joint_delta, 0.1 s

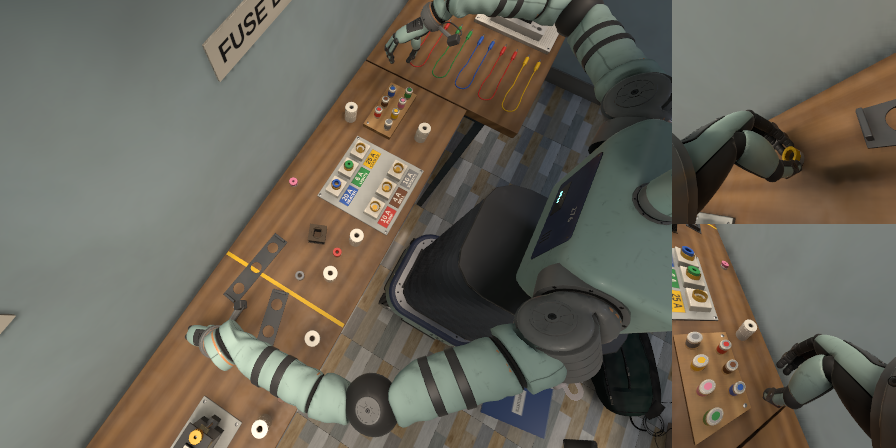R joints 51 70 -37 96 97 -70 24, 561 -300 151, 0 0 -100, 88 48 0, 31, tips 13 17 105, 18 61 105, 3 61 106. L joints 53 63 -51 49 77 -49 44, 610 560 21, 0 0 -100, -89 -47 0, 17, tips 12 -23 105, 18 -52 106, 3 -53 105. Torso joints 250. Base. Camera 370 397 860, 14 -27 -95, -86 -51 2

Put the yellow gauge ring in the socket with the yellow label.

R500500500501500500500499t500500500i500500500m500500500 L502514504521505484509485t502487497i500508498m500503499 B500500500
